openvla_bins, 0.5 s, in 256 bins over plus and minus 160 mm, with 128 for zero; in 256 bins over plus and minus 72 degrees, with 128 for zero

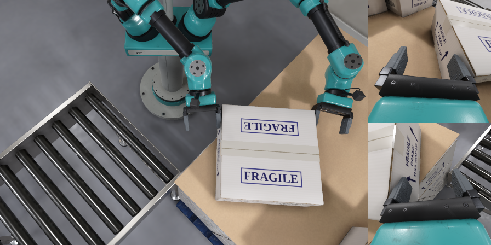R 61 7 910, 9 96 28, -100 8 6, 91. L 477 14 907, -24 97 -7, -97 -24 3, 91. Camera 2102, 1 -33 -94

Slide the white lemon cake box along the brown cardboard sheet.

122 162 116 128 128 128 255 122 162 116 128 128 128 255
